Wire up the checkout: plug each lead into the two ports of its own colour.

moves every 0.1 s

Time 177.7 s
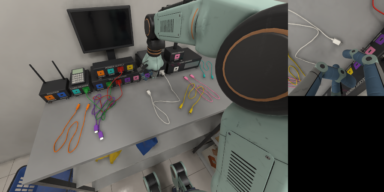C547 R507592366496599512464487592036t500528602i521513647m478512647e537517277 E479547

R499500499
hold
hold
hold
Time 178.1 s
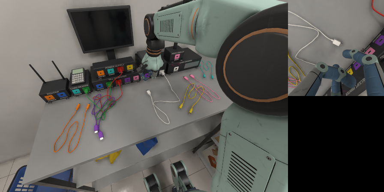C547 R507592366496599512464488592036t500528602i521513647m478512647e537517277 E479547

B500496500
B500490500
B500482500
B500476500
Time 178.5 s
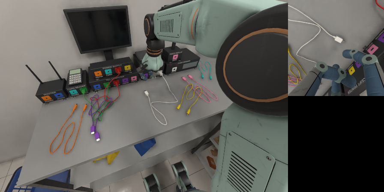C547 R507592366496599512464488592036t500528602i521513647m478512647e536517277 E479547

R501500500 B500471500
B500468500
B500466500
B500467500
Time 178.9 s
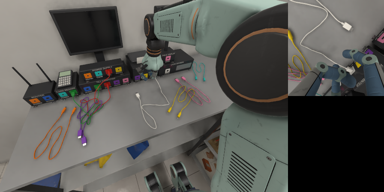C547 R507592366496599512464488592036t500528602i521513647m478512647e535517276 E479547

B500470500
B500474500
B500479501
B500486501
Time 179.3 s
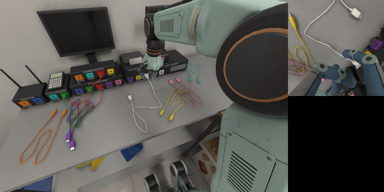C547 R507592366496599512464488592036t500528602i521513647m478512647e536517277 E479547

B500493500
hold
hold
hold
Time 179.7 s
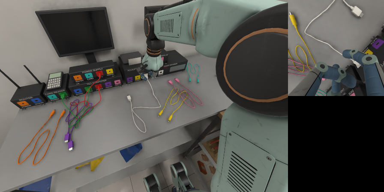C547 R507592366496599512464488592036t500528602i521513647m478512647e537517277 E479547

hold
hold
hold
R494503498
R486507496
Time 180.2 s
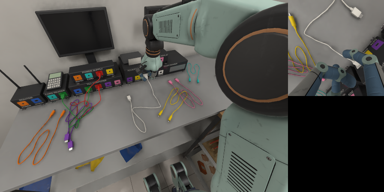C547 R505592365496599512464488592036t500528602i521513647m478512647e537517277 E479547

R474514492
R462520489
R455523487
R455525487
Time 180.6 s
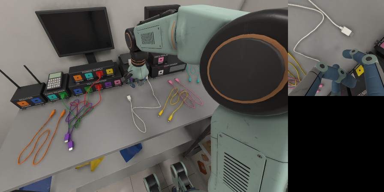C547 R488601360496599512464488592036t500528602i521513647m478512647e533518279 E479547

R466524490
R478523493
R490518497
R497512499
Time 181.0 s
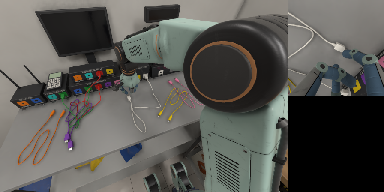C547 R480610358496599512464488592036t500528602i521513647m478512647e528521282 E479547

R500506500
hold
R500500500
hold
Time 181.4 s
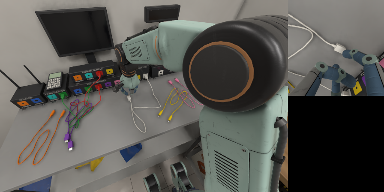C547 R480611358496599512464488592036t500528602i521513647m478512647e528521282 E479547

hold
R499501499
R498503498
R498504497
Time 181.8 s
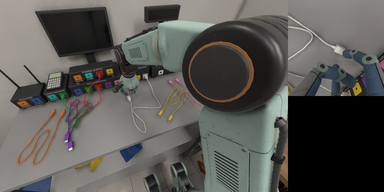C547 R479612357496599512464487592036t500528602i521513647m478512647e528521282 E479547

R498505497
R499505497
R499504497
R498504497500499500500
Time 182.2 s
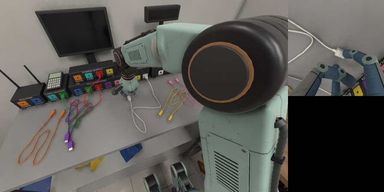C547 R479614356496599512464488592036t500528602i521513647m478512647e528521282 E479547

R498504497
R498504497
R498504497
R499505498
